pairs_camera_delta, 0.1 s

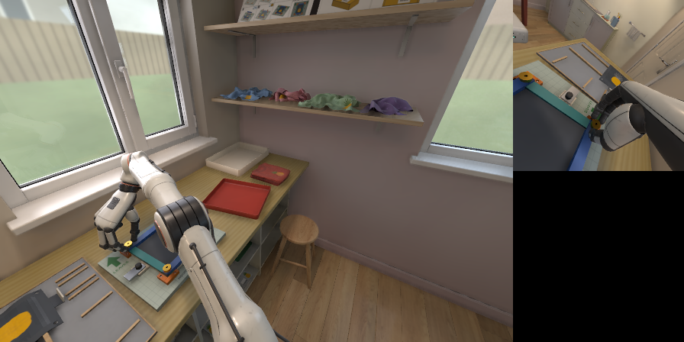R -476 263 731, 0 87 49, -44 44 -79, 21, tips 21 45 177, 34 88 178, 8 87 177, -14 61 80, -31 60 72. Base. Camera 1452, 0 -87 -49

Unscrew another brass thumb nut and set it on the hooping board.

position x=+0 y=+0 z=+0 grip=+8 thumb thumb_x=+0 thumb_y=-5 thumb_z=+0 index index_x=+0 index_y=+3 index_z=+0 middle middle_x=+0 middle_y=+5 middle_z=+0 ring ring_x=+0 ring_y=-1 ring_z=+2 little little_x=+0 little_y=-2 little_z=+3 | base forward=+0 left=+0 turn_left=+0.0
